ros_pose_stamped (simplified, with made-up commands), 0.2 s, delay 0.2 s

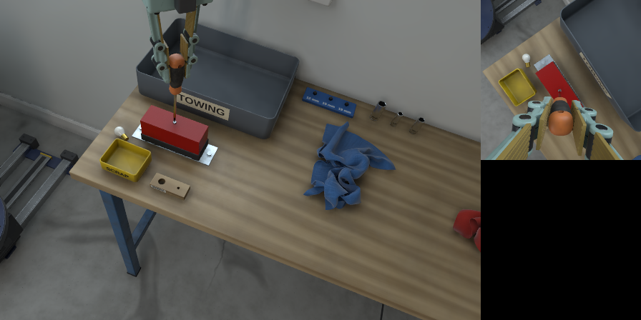R 789 373 261, 0 0 -100, 65 76 0, 31. Camera 1084 -180 825, -12 57 -81, 92 37 12
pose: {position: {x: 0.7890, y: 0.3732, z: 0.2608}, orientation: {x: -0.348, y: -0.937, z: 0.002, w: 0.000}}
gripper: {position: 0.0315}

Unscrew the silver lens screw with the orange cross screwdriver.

pose: {position: {x: 0.7897, y: 0.3715, z: 0.2605}, orientation: {x: -0.643, y: -0.766, z: -0.002, w: 0.001}}
gripper: {position: 0.0220}
